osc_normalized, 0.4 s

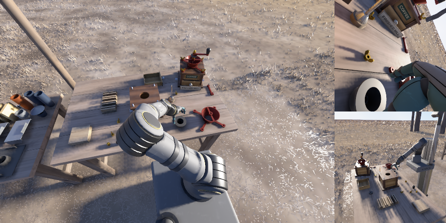R 420 -12 863, -18 -16 -97, 66 -75 0, 81, tips 13 -11 103, 18 89 104, 3 90 106. Base. Head -11 54. Camera 11 145 1526, 57 -12 -81, -20 -98 0

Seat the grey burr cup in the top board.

[-0.009, -0.029, -0.105, 0.174, -0.234, -0.224, -1.00, 0.000, 0.000, 0.000, 0.000, 0.000, 0.000, 0.000, 0.000, 0.000, 0.000, 0.000, 0.000, 0.000, 0.000]
